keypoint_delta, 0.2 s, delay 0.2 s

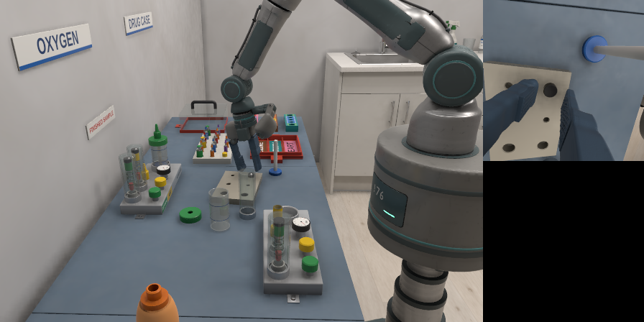R 35 494 1104, 21 97 -7, 92 -22 -31, 36. Base. Camera 549, -1 40 92, 100 2 0

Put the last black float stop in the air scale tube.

R499504500505499498497501500 B500500500
